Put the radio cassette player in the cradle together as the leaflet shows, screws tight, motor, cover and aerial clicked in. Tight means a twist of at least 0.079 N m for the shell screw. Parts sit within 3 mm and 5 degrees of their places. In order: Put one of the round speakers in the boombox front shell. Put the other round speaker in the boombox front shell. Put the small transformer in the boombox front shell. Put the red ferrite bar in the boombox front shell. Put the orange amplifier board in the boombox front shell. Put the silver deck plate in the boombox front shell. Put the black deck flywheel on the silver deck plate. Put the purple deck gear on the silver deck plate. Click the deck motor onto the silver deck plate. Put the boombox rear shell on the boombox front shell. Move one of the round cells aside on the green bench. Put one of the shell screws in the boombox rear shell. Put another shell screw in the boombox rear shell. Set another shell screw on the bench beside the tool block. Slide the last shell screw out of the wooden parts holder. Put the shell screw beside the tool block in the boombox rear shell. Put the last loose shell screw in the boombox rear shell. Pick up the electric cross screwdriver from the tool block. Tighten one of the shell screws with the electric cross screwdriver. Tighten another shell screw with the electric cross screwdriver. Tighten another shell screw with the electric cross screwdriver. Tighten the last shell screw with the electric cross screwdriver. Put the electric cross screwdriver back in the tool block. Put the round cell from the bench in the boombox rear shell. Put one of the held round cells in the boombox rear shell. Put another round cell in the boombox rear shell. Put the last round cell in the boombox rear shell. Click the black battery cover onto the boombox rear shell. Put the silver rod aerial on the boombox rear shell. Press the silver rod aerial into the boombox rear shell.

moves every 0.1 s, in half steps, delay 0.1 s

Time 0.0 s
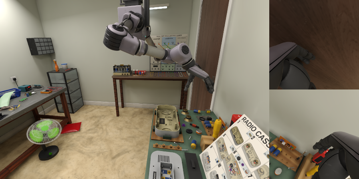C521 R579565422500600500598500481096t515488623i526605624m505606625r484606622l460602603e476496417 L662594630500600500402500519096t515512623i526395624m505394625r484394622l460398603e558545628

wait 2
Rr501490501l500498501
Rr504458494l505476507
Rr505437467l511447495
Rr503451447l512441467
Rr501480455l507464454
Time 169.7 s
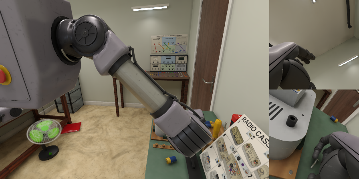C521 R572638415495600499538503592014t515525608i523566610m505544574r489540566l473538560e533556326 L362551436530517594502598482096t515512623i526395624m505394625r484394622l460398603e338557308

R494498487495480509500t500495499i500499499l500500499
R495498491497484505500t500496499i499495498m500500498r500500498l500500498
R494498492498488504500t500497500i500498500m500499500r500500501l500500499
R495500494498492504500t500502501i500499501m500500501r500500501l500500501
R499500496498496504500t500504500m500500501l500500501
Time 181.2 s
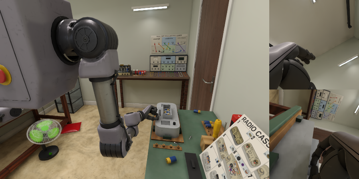C521 R534622449594533501506479598000t515538609i521551610m505545565r488542558l472539553e477585349 L362551436530517594502598482096t515512623i526395624m505394625r484394622l460398603e338557308

hold
Rt500499500i500501500
Rt500497500i500504500m500500502r500499502l500499501
Rt500494500i501508500m500499505r500499505l500499504
Ri501508500m500500506r500499506l500498505
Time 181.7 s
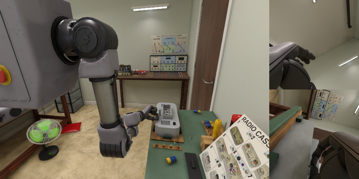C521 R534622449594533501506479598000t515537609i521553610m505545565r488542558l472539552e477585348 L362551436530517594502598482096t515512623i526395624m505394625r484394622l460398603e338557308

Rt500497500m500500506r500499505l500499505
Rt500501500m500500505r500499504
Rt500501500l500500502
hold
Rl500500501
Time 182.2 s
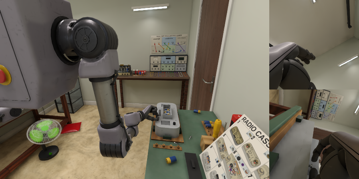C521 R534622449594533501506479598005t515533609i522561610m505544574r489540566l473537559e477585348 L362551436530517594502598482096t515512623i526395624m505394625r484394622l460398603e338557308

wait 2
R497488500
R494474499498500501500t500498500i500501500
R502464496499500506500t500495500i500505500
R514458489499500511500t500492500i501508500
R537448479499500521500t500490502i501509500
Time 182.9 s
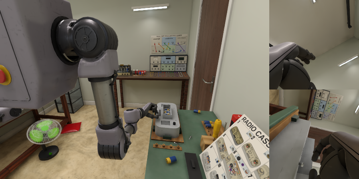C521 R534616448593536501507480598009t515530608i522564610m505544574r489540566l473538559e476585347 L362551436530517594501598482096t515512623i526395624m505394625r484394622l460398603e338557308

R554442472499500531500t500493501
R565450466499498534500t500497500
R571460464499498537500t500499499
R574474462497498538500
R573486463499500537500
